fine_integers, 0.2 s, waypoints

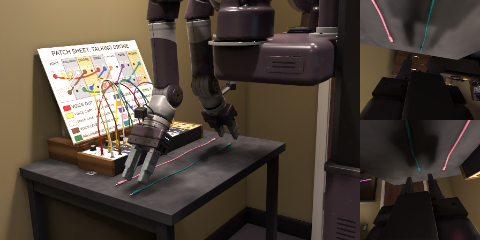R 302 -178 45, 1 -61 -79, 100 1 1, 41. L 302 265 44, -1 62 -79, -100 -1 1, 40. Base. Camera -351 953 409, 58 -78 -24, -80 -59 -3
30240,-17764,4518,18332,18424,-6230,4051,30229,26494,4361,-18444,18382,6444,3993,0,0,0

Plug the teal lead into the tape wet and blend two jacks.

30266,-17821,4188,18290,18464,-6221,4051,30240,26477,4074,-18457,18378,6436,3993,2,0,0
